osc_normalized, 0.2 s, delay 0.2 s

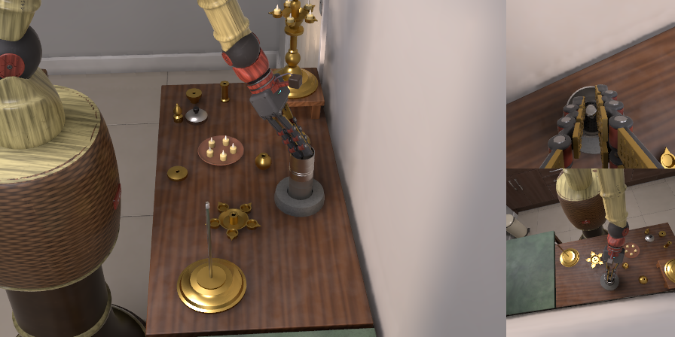R 614 142 949, 52 -16 -84, -29 -96 0, 12. Camera 570 -1107 1980, -4 75 -66, 100 6 1

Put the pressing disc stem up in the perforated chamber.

[0.003, 0.001, -0.003, 0.000, 0.000, 0.000, 0.60]
